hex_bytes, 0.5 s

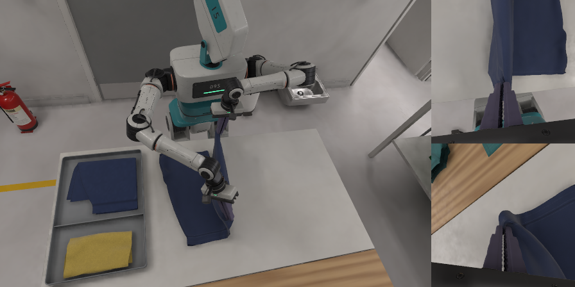R 166 1013 339, 39 85 -35, -77 51 37, 4. L 123 950 716, -8 100 -2, -96 -9 -25, 4. Base. Camera 1194, 9 83 56, 99 -11 0

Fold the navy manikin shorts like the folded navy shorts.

61C6008F081D77771EFD47FA6B97DC8138296DDFCB7ED8016F7
